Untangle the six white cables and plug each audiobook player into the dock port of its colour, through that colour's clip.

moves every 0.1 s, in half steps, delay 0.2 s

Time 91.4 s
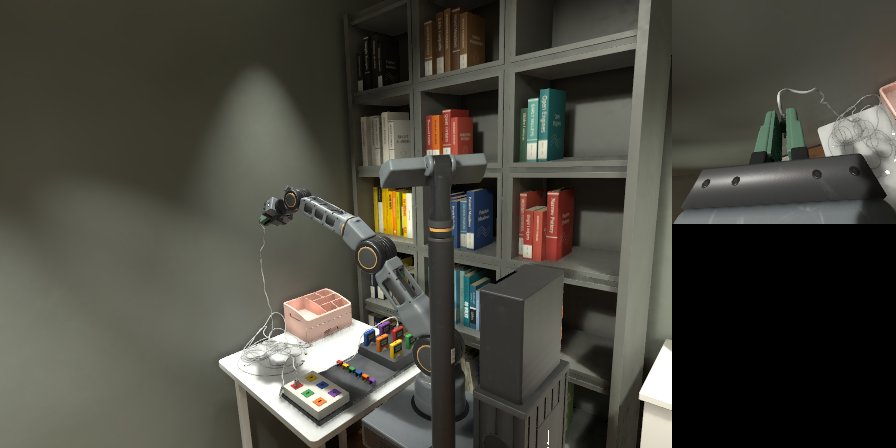C510 R428553597428540557567561543010e522572522

R510418492450524580500
R511414490473514567500
R511410490498506552500
R514408489516502541500
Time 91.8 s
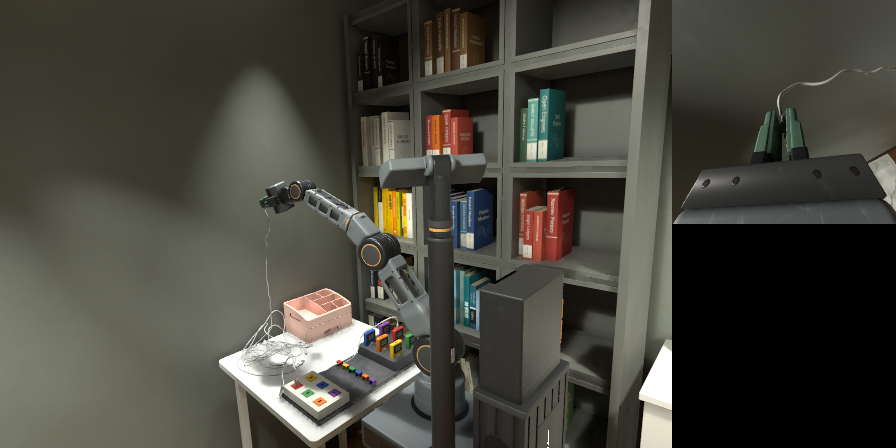C510 R430536595423520561525597500010e525570519

R515406487523500535500
R517406488527500532500
R517408486527500532500
R515420487526500530500
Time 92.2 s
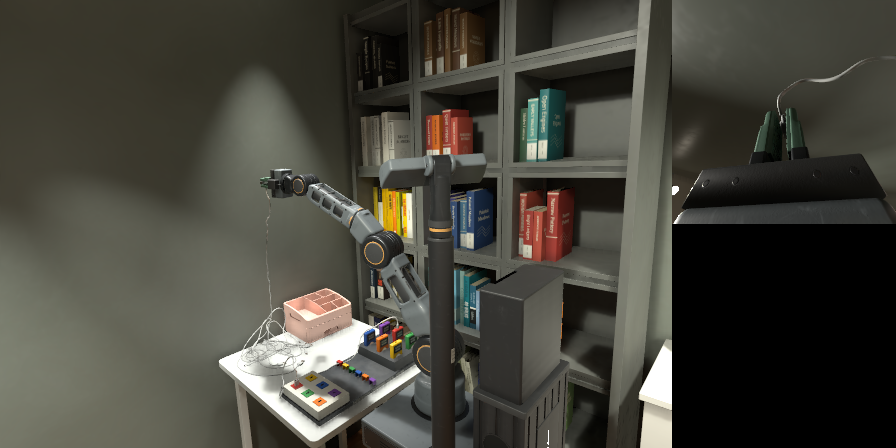C510 R433517593422491562493600505010e527568518

R514432489523500526500
R509456495515502516500
R505478498
hold
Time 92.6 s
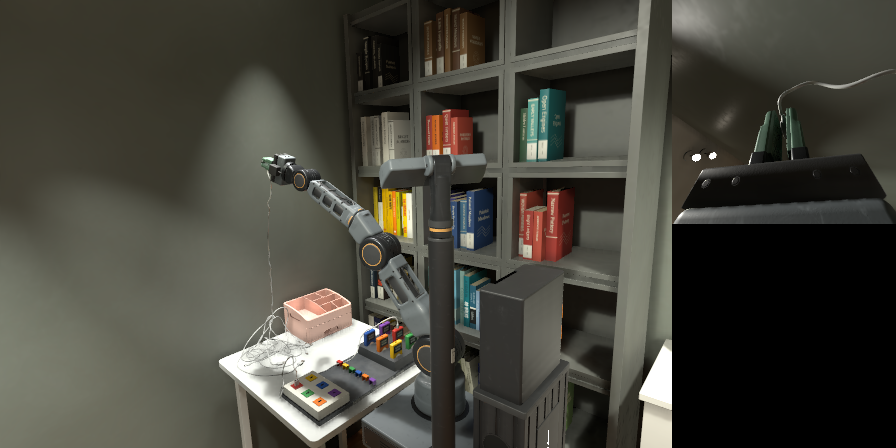C510 R436500590427464558472593522010e524570519

hold
R500500500
hold
hold
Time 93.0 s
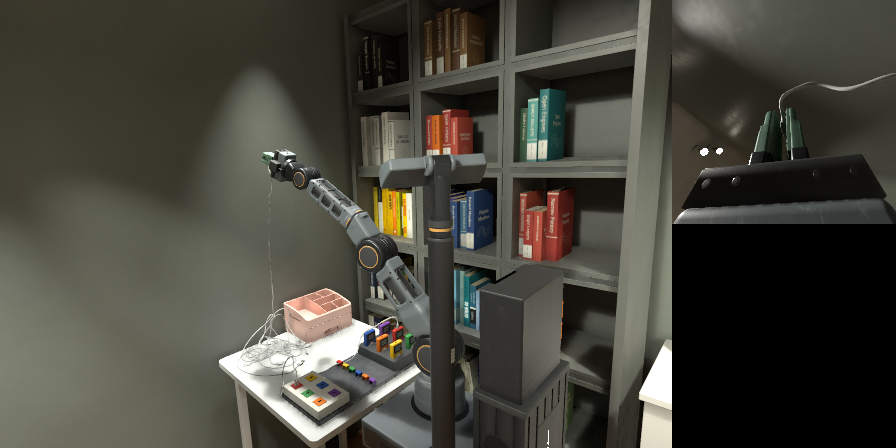C510 R437497590428461558470592525010e523572521

hold
hold
hold
hold
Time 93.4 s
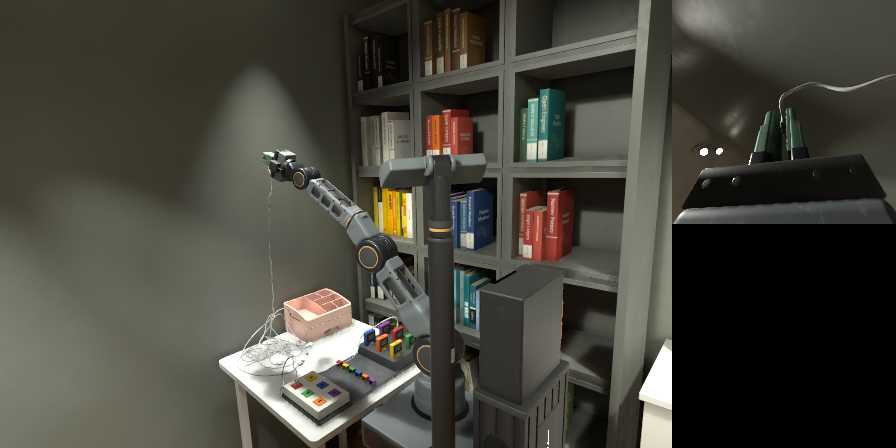C510 R437497590428461558470592525010e523572521

hold
hold
hold
hold
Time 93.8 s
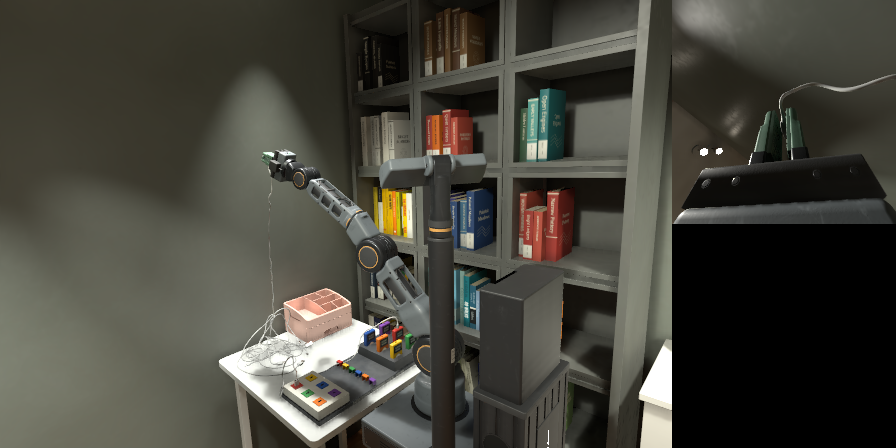C510 R437497590428461558470592525010e523572521

R500498500
R500490500e500490500
R500478500e503476499
R501464498e503462499
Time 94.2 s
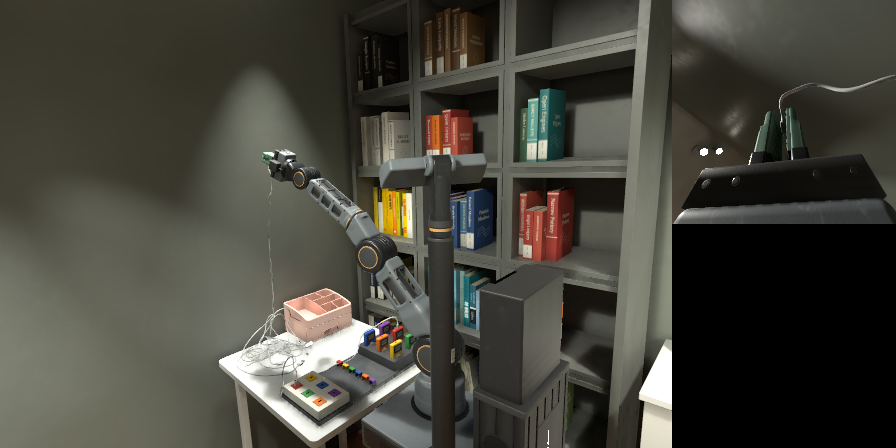C510 R437497590428461558470592525010e522572521

R500456500e493466506
R499446502e467494529
R499444502e467492529
R499448502e485472513
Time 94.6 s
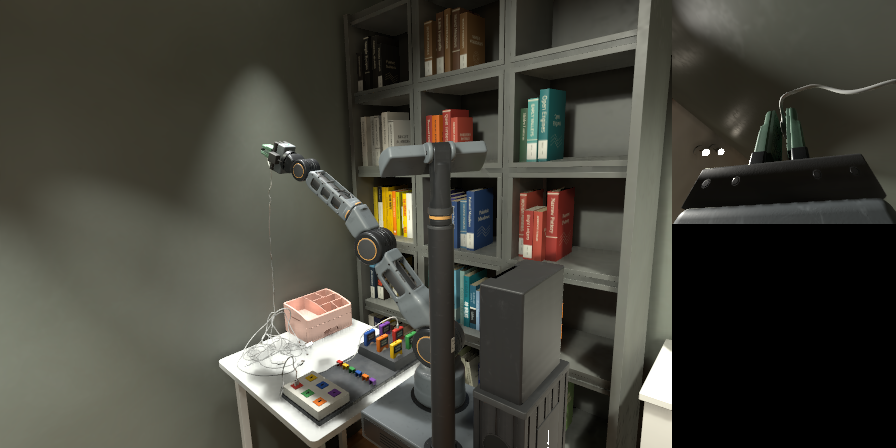C510 R437489590428461558470592525010e522566521

R501450498e500454500
R501448498e500452500
R497452501e500454500
R499454502e502454501
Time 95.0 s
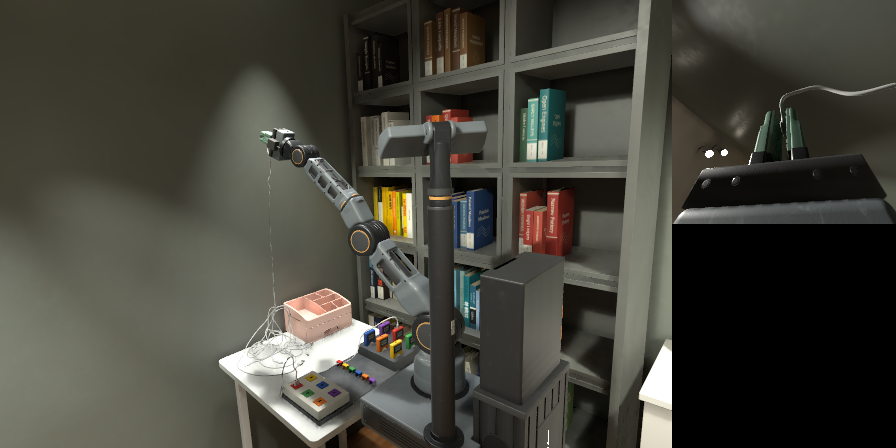C510 R437478590428461558470592525010e518561525

R500452500e502454501
R500452500e503452499
R500454500e500454500
R500454500e500456500
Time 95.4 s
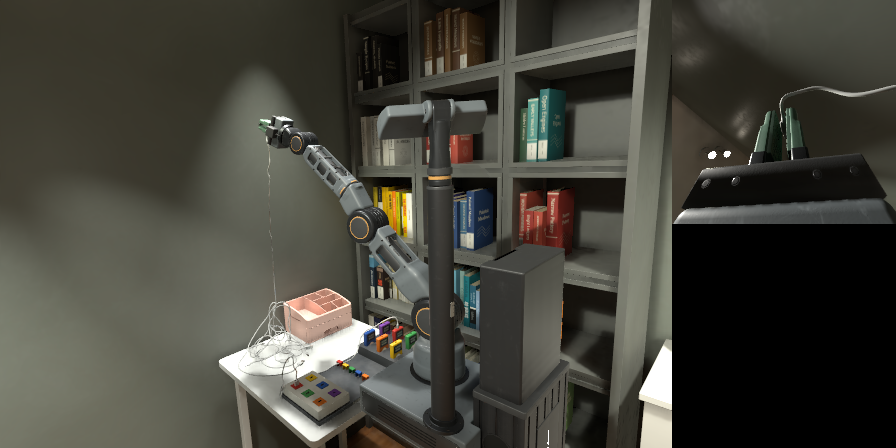C510 R437468590428461558470592525010e517551525

R500452500e500454500
R500452500e500452500
R500456500e517436488
R500464500e535418472
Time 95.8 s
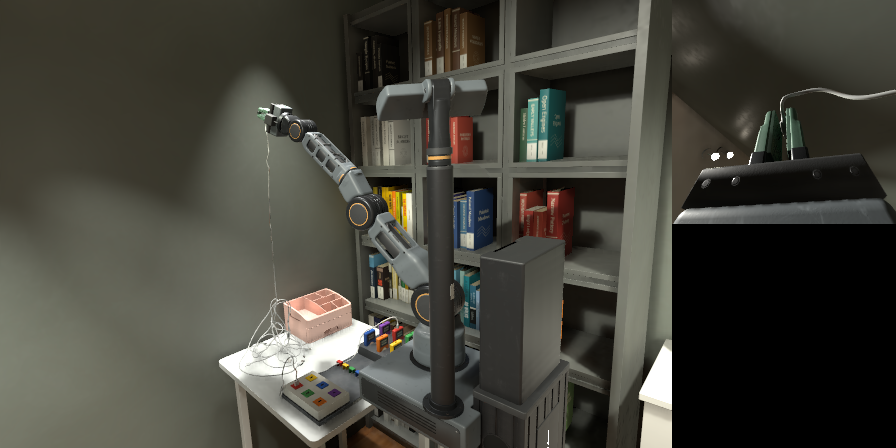C510 R437458590428461558470592525010e517541525

R503476499e531434475
R503488499e514470489
hold
hold
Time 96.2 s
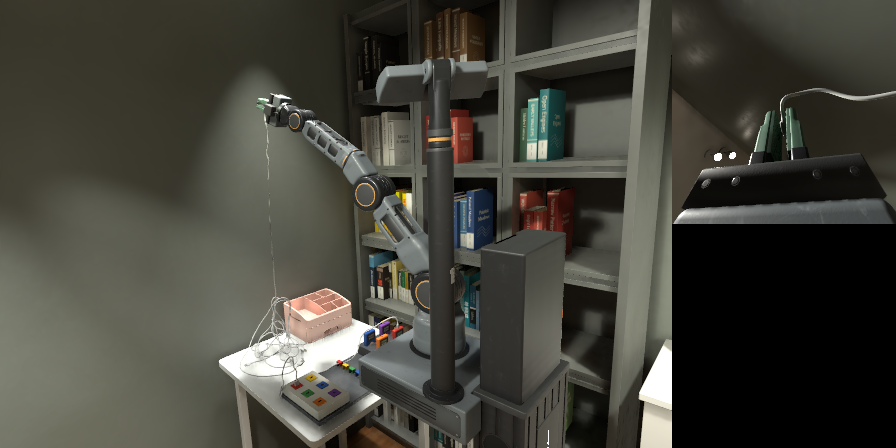C510 R437452590428461558470592525010e522527521

hold
hold
hold
hold
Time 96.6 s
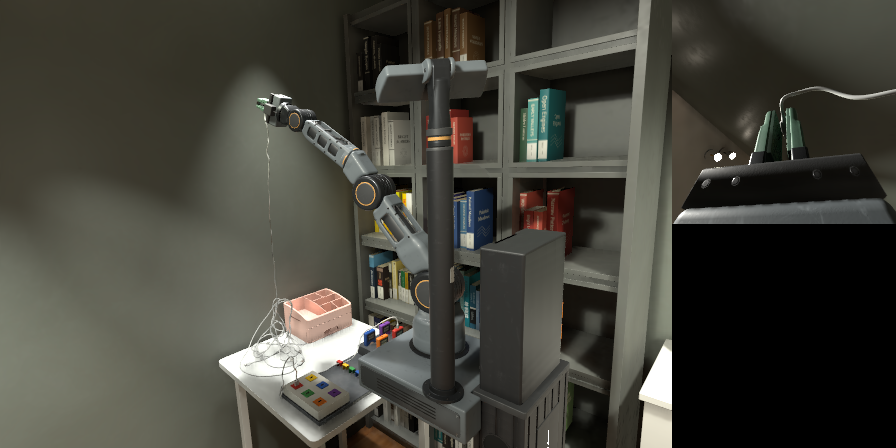C510 R437452590428461558470592525010e523527521

R500500500
hold
hold
hold
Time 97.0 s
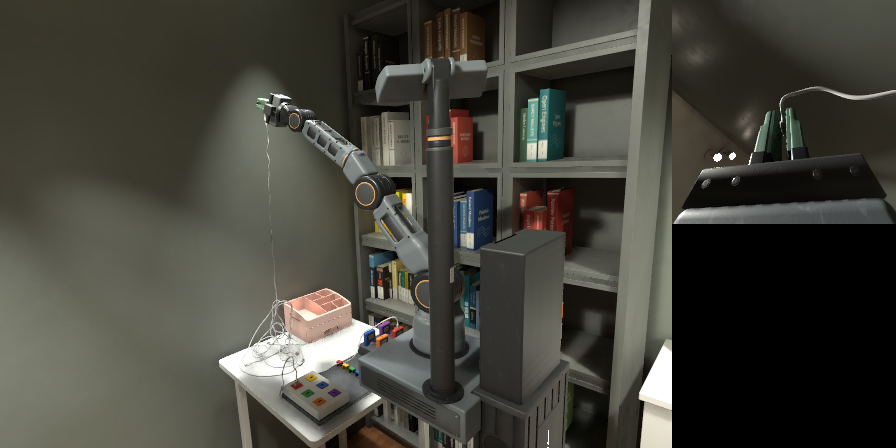C510 R437452590428461558470592525010e523527521

hold
hold
hold
hold
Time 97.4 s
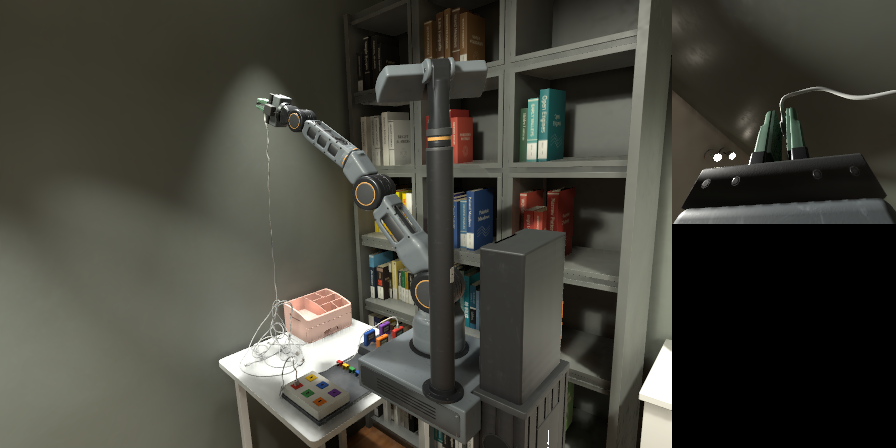C510 R437452590428461558470592525010e523527521

hold
hold
hold
R515482487501498503500
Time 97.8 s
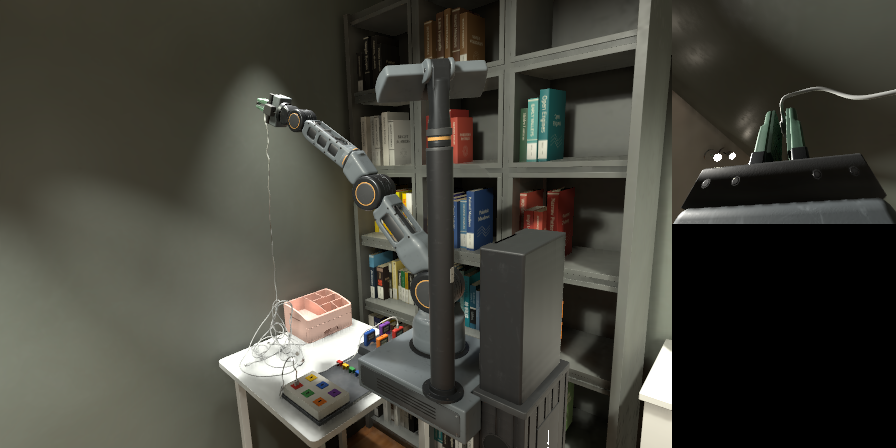C510 R437452590428461558470592525010e523527521

R531464475
R543452465503500503500
R540454466503500503500
R537458467504500506500
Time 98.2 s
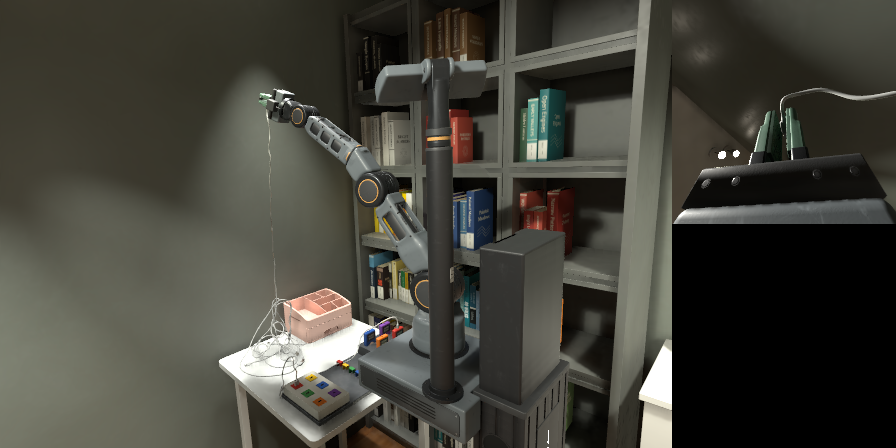C510 R442446586429459557468591525010e526524518

R539456468506500507500
R540454466506500507500
R539454468506500507500
R537456468506500507500
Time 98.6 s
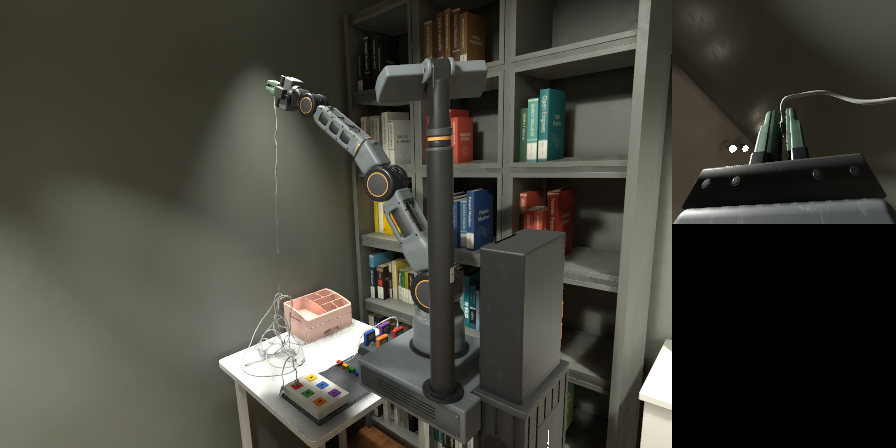C510 R449438580430455556465589528010e530520514

R540454466507500508500
R540454466507500508500
R537456467507498508500
R537454467508498510500
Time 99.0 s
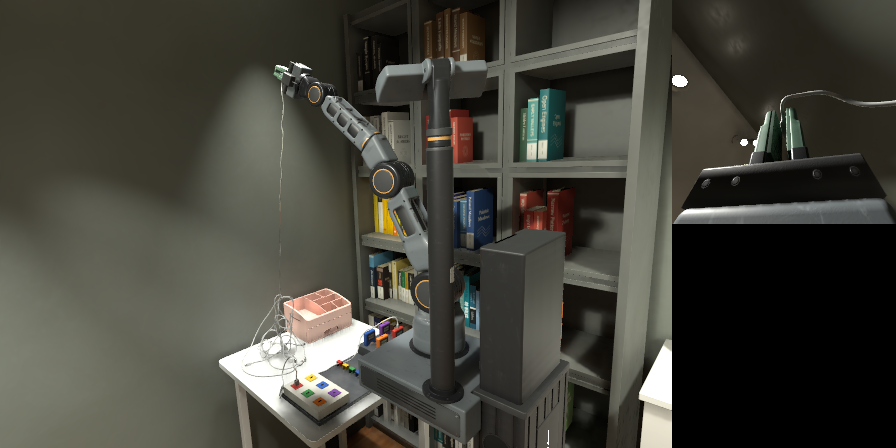C510 R457429573433449554460586532010e534518511

R539454468508500510500
R536460470508500510500
R529466476508500510500
R521476483
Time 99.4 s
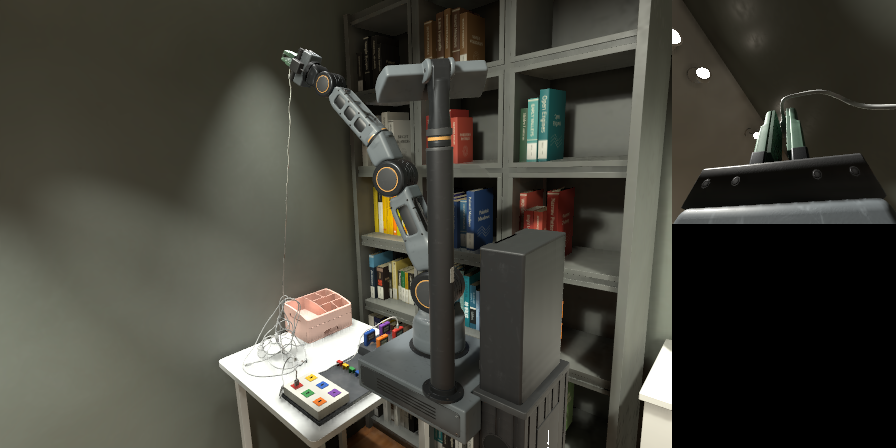C510 R465420566436442551455582536010e536517510

R511486490
R504494495
hold
hold
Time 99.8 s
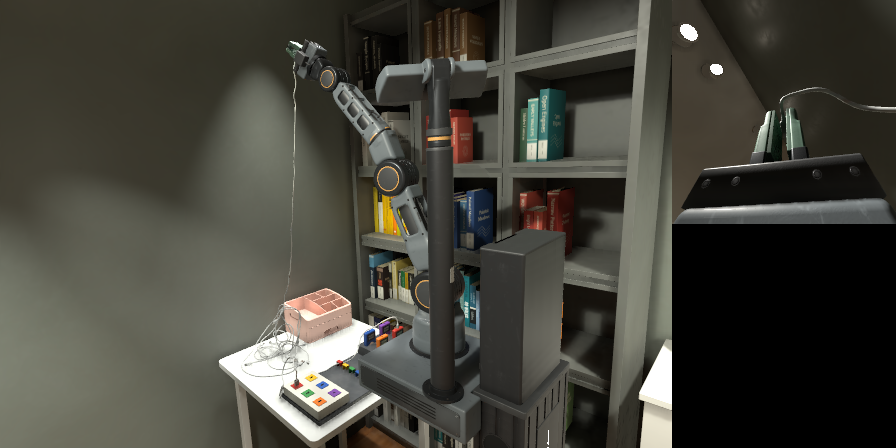C510 R469416563438438549451579538010e537517509

hold
hold
hold
hold
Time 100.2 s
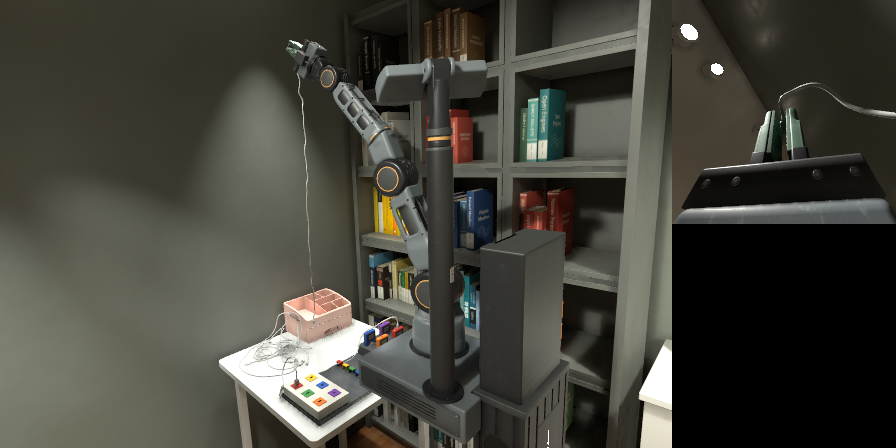C510 R469415563438438549451579538010e537517509

hold
hold
hold
hold
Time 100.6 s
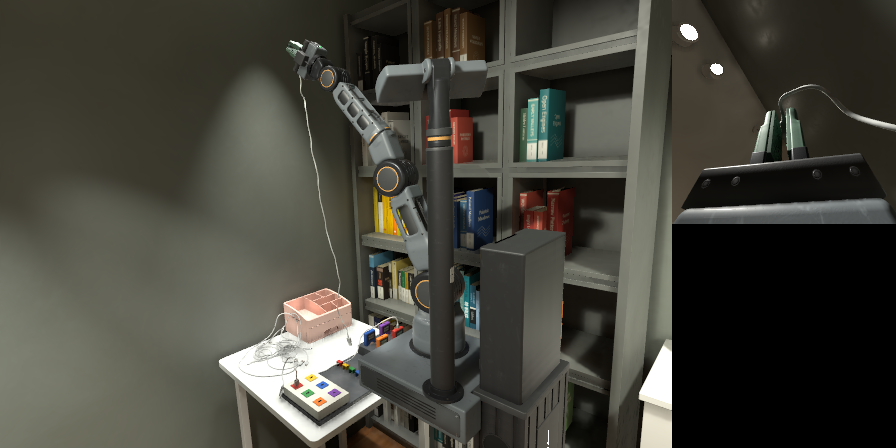C510 R469415563438438549451579538010e537517509

hold
hold
hold
hold
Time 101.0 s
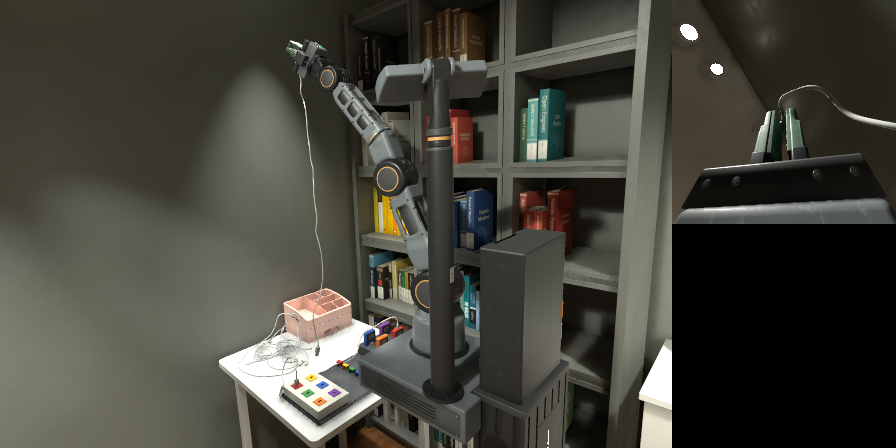C510 R469415563438438549451579538010e537517509

hold
hold
hold
hold
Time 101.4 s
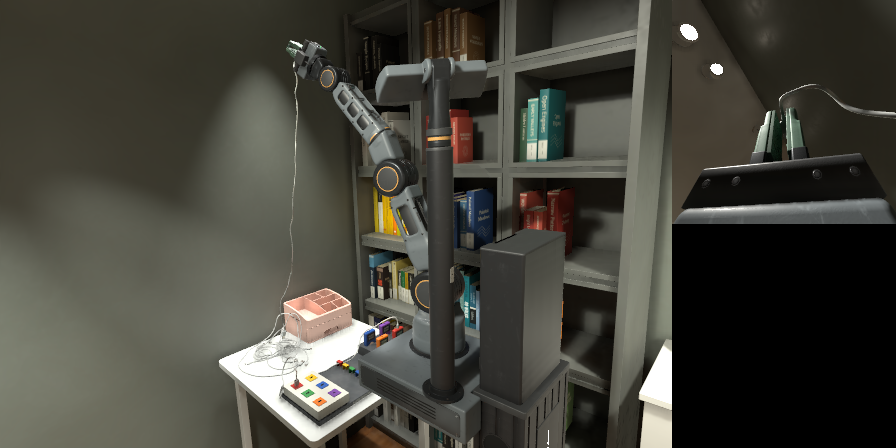C510 R469415563438438549451579538010e537517509

hold
hold
hold
hold
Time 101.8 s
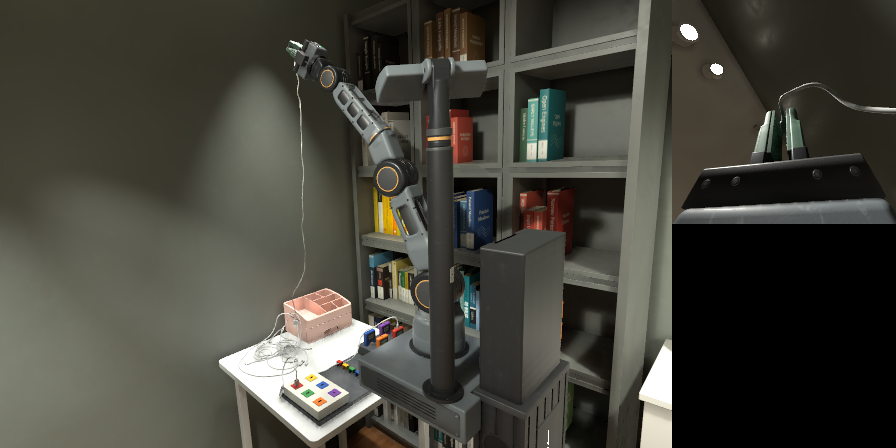C510 R469415563438438549451579538010e537517509

hold
hold
hold
hold
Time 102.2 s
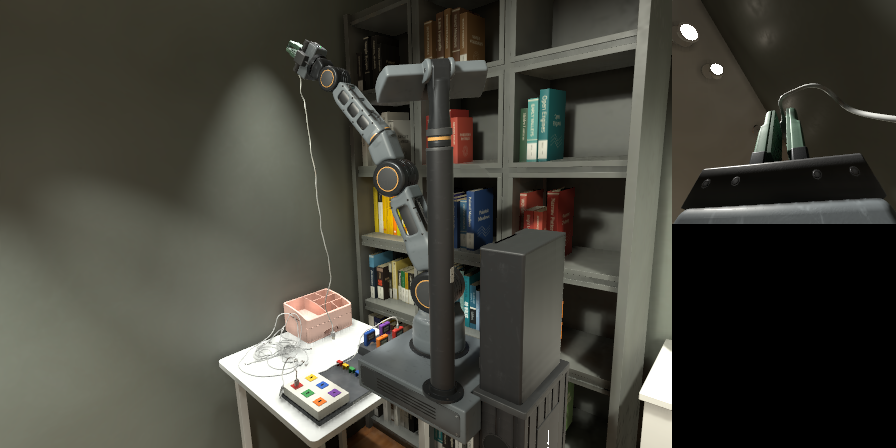C510 R469415563438438549451579538010e537517509

hold
hold
hold
hold
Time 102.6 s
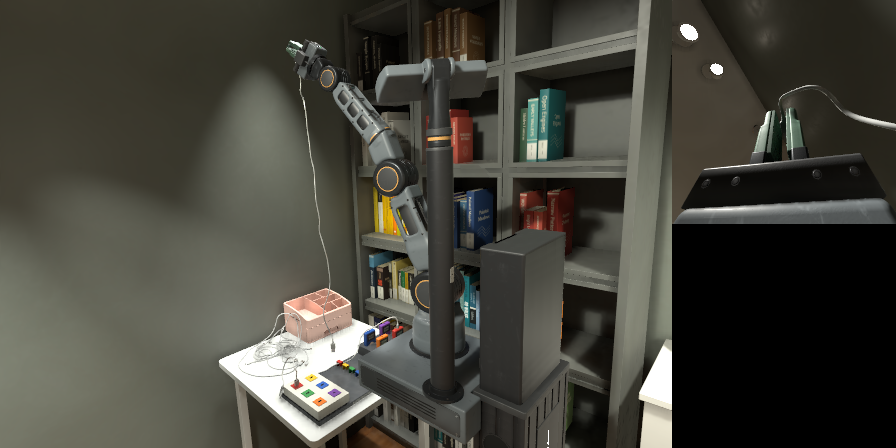C510 R469415563438438549451579538010e537517509

hold
hold
hold
hold
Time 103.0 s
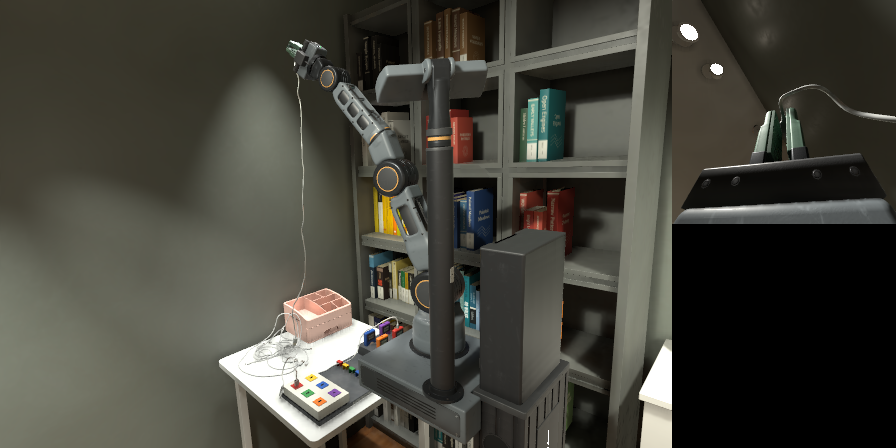C510 R469415563438438549451579538010e537517509

hold
hold
hold
hold
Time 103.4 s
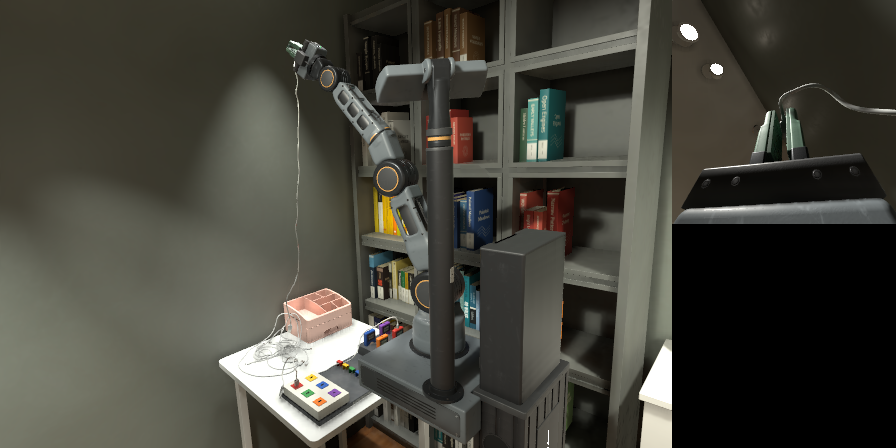C510 R469415563438438549451579538010e537517509

hold
hold
hold
hold
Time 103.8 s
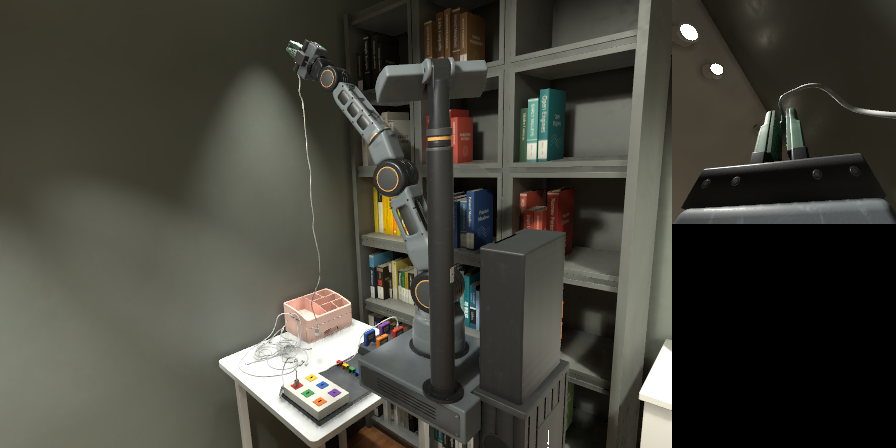C510 R469415563438438549451579538010e537517509

hold
hold
hold
hold
